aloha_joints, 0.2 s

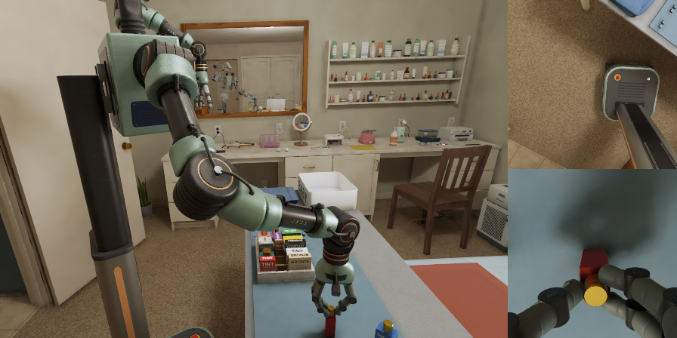R joints -15 48 79 51 -68 -146, 323 -543 87, 0 0 -100, -73 68 0, 11, tips 0 -14 145, 12 13 147, -12 14 146. L joints -4 145 128 -43 56 -65, 374 322 542, 0 0 -100, 0 -100 0, 126, tips 0 75 145, 12 -74 147, -12 -74 147. Torso joints 922. Base. Camera -119 -910 633, 50 81 -30, 85 -53 -3
[-0.062, 2.531, 2.241, -0.759, 0.981, -1.128, 1.00, 0.000, 0.075, 0.145, 0.012, -0.074, 0.147, -0.012, -0.074, 0.147, -0.257, 0.835, 1.375, 0.883, -1.186, -2.549, 0.09, 0.000, -0.014, 0.145, 0.012, 0.013, 0.147, -0.012, 0.014, 0.146, 0.922, 0.000, 0.000, 0.000]

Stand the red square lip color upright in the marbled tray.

[-0.063, 2.532, 2.240, -0.757, 0.980, -1.130, 1.00, 0.000, 0.075, 0.145, 0.012, -0.074, 0.147, -0.012, -0.074, 0.147, -0.256, 0.834, 1.374, 0.883, -1.187, -2.549, 0.00, 0.000, -0.013, 0.145, 0.012, 0.012, 0.147, -0.012, 0.010, 0.146, 0.922, 0.000, 0.000, 0.000]
